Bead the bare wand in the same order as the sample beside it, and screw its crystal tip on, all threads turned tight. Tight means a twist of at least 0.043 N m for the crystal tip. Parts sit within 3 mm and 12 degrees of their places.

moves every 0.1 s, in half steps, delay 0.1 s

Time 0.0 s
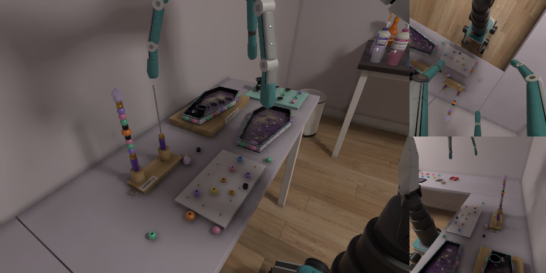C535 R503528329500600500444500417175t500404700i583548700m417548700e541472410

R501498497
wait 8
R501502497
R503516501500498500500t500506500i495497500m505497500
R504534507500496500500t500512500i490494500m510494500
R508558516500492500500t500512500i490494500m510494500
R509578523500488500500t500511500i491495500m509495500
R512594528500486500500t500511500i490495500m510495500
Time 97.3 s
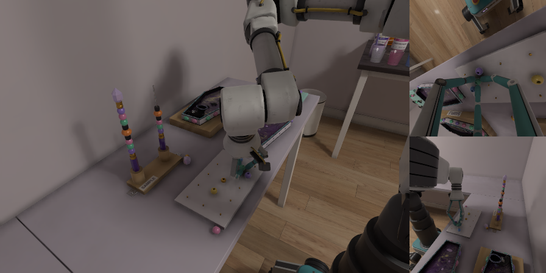C535 R522616376513589543401512504017t500486700i512507699m486509700e539518426

Rt500498500i507504501
Ri508505502
Ri508505502
R499496496
R498494494t500498500i510506503m499500500
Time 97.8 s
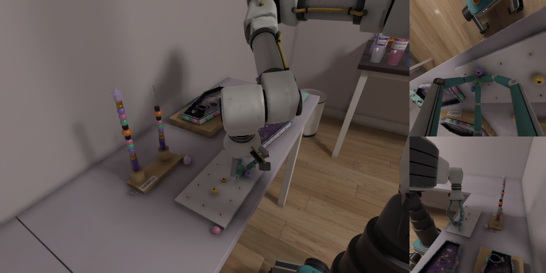C535 R522616377513589544401512504021t500484700i513508698m485509700e539518426

R497484492494500502500
R498476489488500503500i510505503
R498468489476502507500i508504502
R501464494466502511500i501500500
R504462502459500514500i494496499
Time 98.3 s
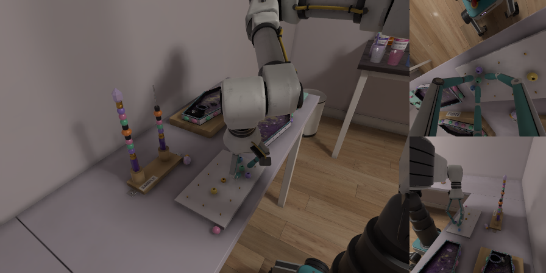C535 R521613375512592539401511504030t500482700i523514701m484510700e541516429

R508464512456500513500i493496498
R508476519456500513500
R506492523459500514500
R503508519466500511500i499499500
R502514511477500509500
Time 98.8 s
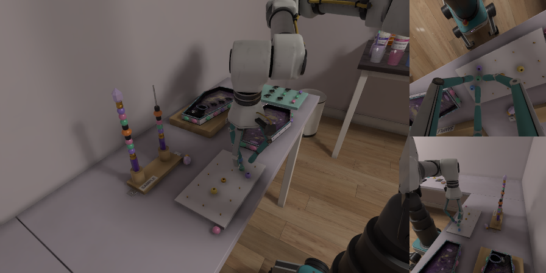C535 R522609376504599511400503502025t500482700i517510699m484510700e562516446

R501512504486500505500
hold
R501502497
hold
hold
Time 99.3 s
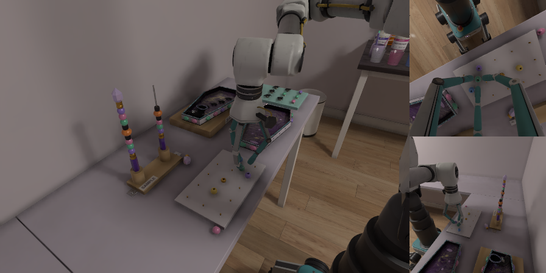C535 R522611377500600500400500502025t500482700i516509700m484510700e572519451

hold
R498512501
R497524502
R497534502
R498534501e504518502
R502526499
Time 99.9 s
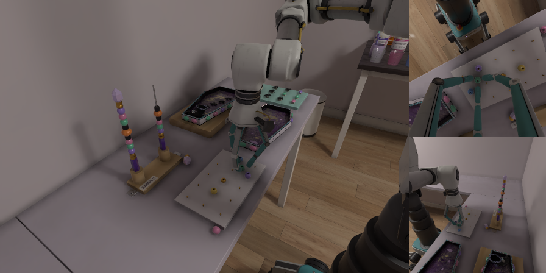C535 R521614377500600500400500502025t500482700i516509700m484510700e572521451

hold
R501504497
Rt500503500i497499500m503498500
Rt500505500i495497500m504497500
Rt500505500m505497500
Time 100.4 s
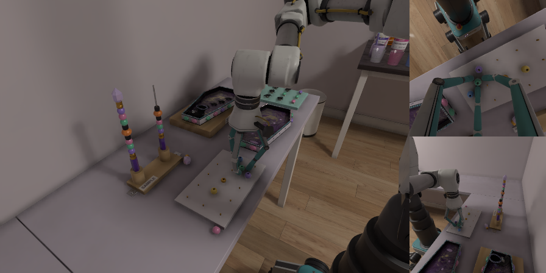C535 R521617377500600500400500502022t500483700i515509700m484509700e572523450

Rt500505500i496497500m505497500
Rt500505500i495497500m505497500
Rt500501500m506497500
Rt500503499i495497498m506497498
Rt500507497i491495496m511494496
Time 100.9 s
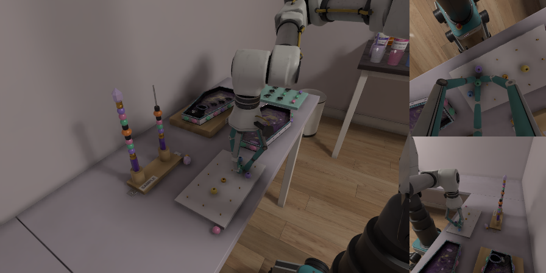C535 R521617378500600500400500502014t500488700i511506700m487507701e572523450

R501498497t500508497m511494495
R496478498
R486452500
R466422506t500506498m509494496
R445400511
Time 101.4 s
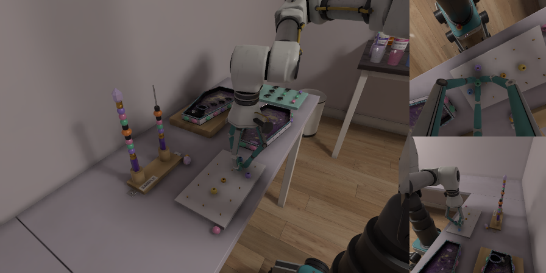C535 R520613378500600500400500502012t500489699i510505700m488507700e572521450

R424390516e479426487
R415386517
R408386517
R406386518
R403388520
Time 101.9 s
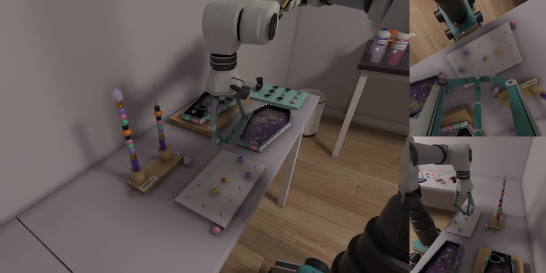C535 R505593381500600500400500502012t500489699i510505700m487507700e567508448

R404390522
R402392523
R400392524
R399394523e455454458
R398396524e450454452
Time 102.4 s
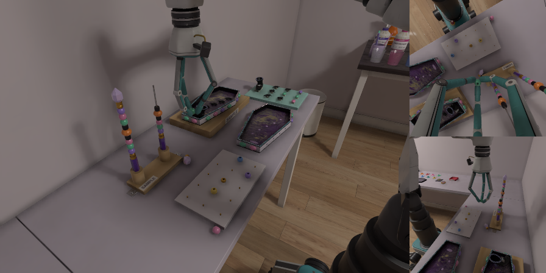C535 R486572386500600500400500502012t500489699i510505700m487507700e560499442

R400398524e451458449
R403402525e447460444
R418416522
R438436516
R462460509
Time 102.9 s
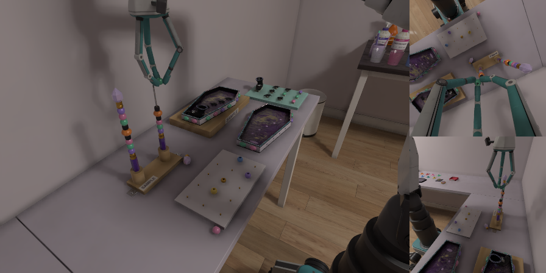C535 R467553391501600499400501502012t500489699i510505700m487507700e550490431

R482478502i491497496
hold
hold
hold
hold
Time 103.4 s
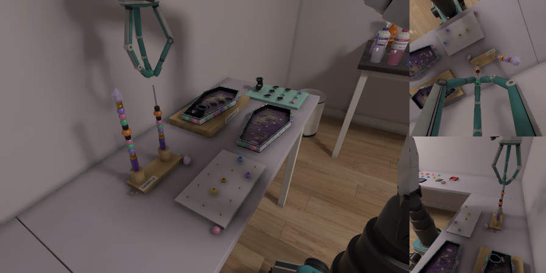C535 R463550392500600500400500502012t500489699i509506699m487507700e547488428

R501500497
R502504496
R501510494i492495497m510495496
R501514494
R501514494
R502514496
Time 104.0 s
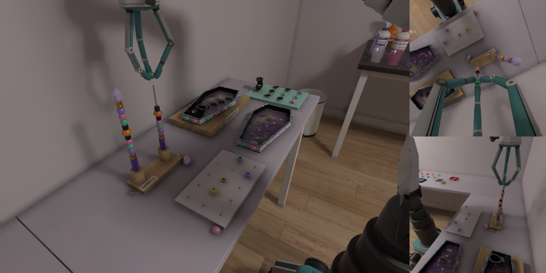C535 R463551392500600500400500502012t500489699i510506699m487507699e547489428

R502512496
R502514496
R501514497
R501514497
R501514497
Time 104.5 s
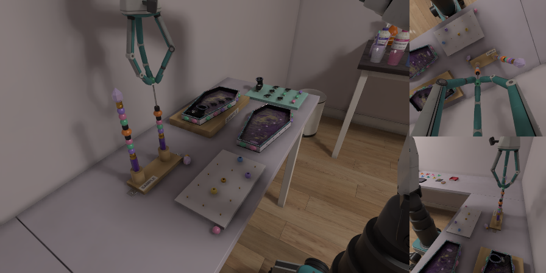C535 R463554392500600500400500502012t500489699i510506699m487507699e547490429

R502514496
R502512496
hold
hold
hold
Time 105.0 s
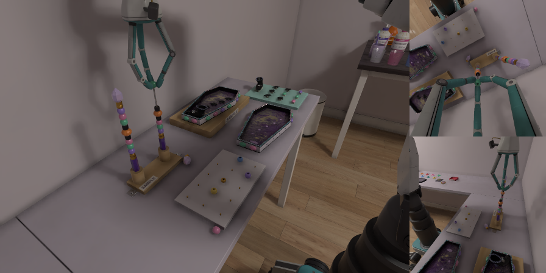C535 R464557392500600500400500502012t500489699i510506699m487507699e547492430

R499500496
R499516496
R501534497
R501556497
R501566497
R501560497e501528509
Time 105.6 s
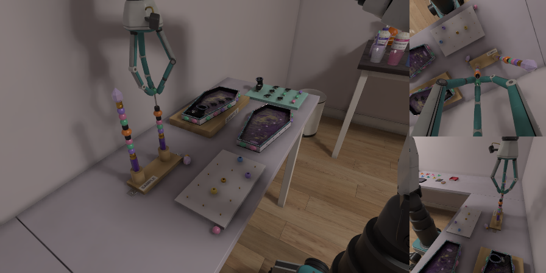C535 R463563392500600500400500502012t500489699i510506699m487507699e547494430

R501546497t500505498i494497498m508496497
R501528497t500502499i498499499m503499499
Rt500499500i501500500m499500500
Rt500498500i501500500m499500500
Rt500498500i501501500m498501500
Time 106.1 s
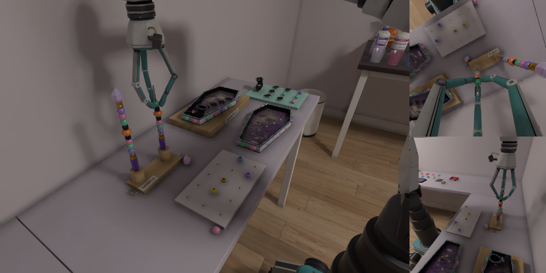C535 R463571391500600500400500502014t500488699i511506699m486508700e546498431

Rt500498500i502501500m498501500
Rt500495500i504503500m496502500
Rm498501500
Ri503502500m500501500
Rt500499500m501500500
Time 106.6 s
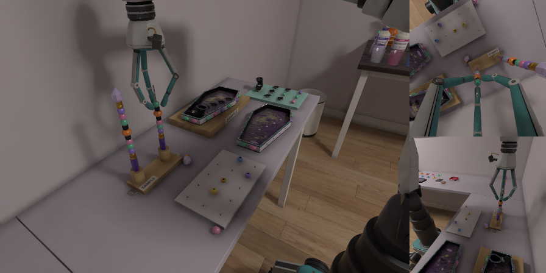C535 R463571391500600500400500502023t500483699i515509699m483509700e546498431

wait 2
R502468499t500497500i502501500m498501500
R502438496
R502404496
R503392491
R515414475e503454486
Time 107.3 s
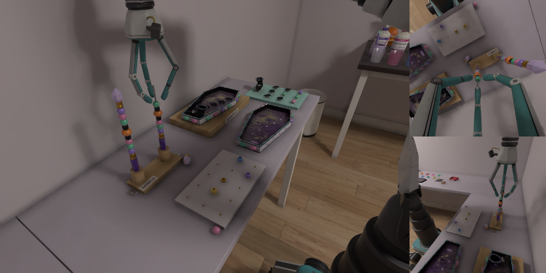C535 R463564392500600500400500502029t500479699i518510699m482511700e547495431

R526452453
R540506427500498500500
R551548407
R558576397500498500500
R561592394
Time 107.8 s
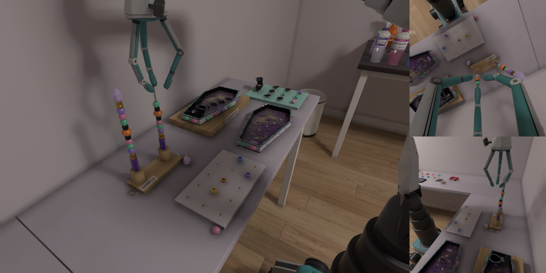C535 R468556383500600500400500501029t500479699i518511699m482511700e547490429

R562598392500498500500
R561600394e475538488
R561600394e473538485
R561600394500498500500e468536478
R561602394
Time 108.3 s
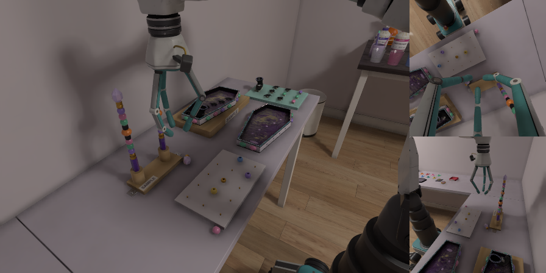C535 R480575363500600501400500500029t500479699i518511699m482511700e544497428

R559602395
R559604395498498501500
R557602396498496501500
R557604399
R553602404
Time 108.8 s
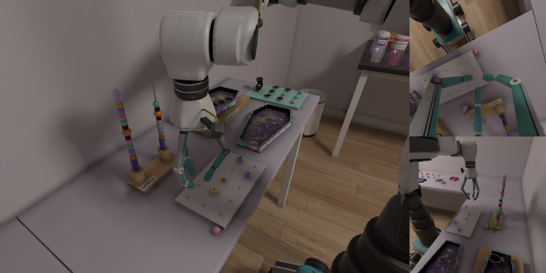C535 R492596342499600501400499499029t500479699i518511699m482511700e535506421

R544592422e465556456
R532576444
R517548469
R509524484
hold
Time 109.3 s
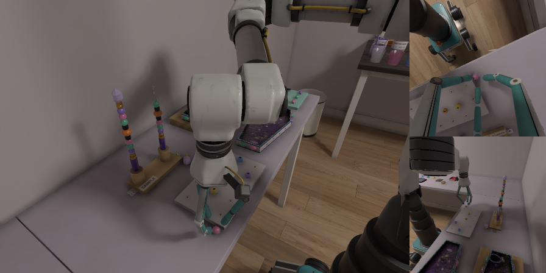C535 R499613328499600500400499498029t500479699i518511699m482511700e528516412

hold
hold
R501514497i501500500
R501528497
R501536497
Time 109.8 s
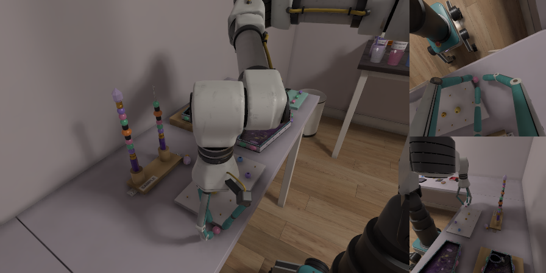C535 R500615328499600500400499498030t500479699i518511699m482511700e528517412

R501532497
R501522497
R501512497
hold
Rt500502500i498499500m503498500
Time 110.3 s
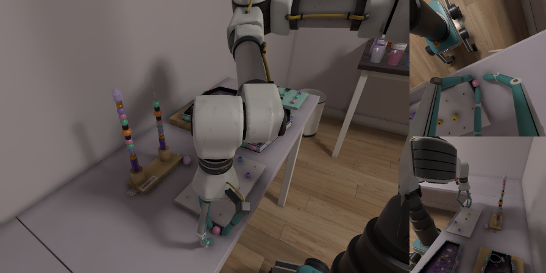C535 R500620328499600500400499498030t500479699i519511699m482511700e528521411

R501500497501500497500t500504500i496498500m504498500
Rt500504500i496498500m505498500
Rt500504500i496498500m505497500
R502500499500500500500t500504500i496498500m504498500
Rt500504500i496498500m504497500
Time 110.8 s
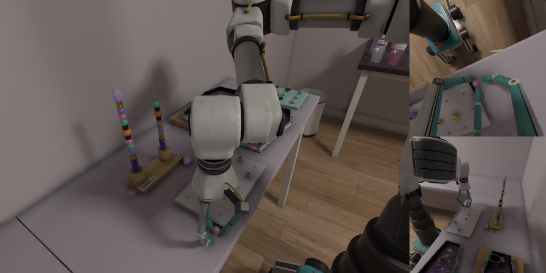C535 R500620328500600500400500498020t500484699i514508699m486508700e528521411

Rt500499500i496498500m500499500
R501500497i496498500
Rt500501500i499500500m501498500
Rt500507499i496497498m507495498
R501498497t500509498i493496497m510494497
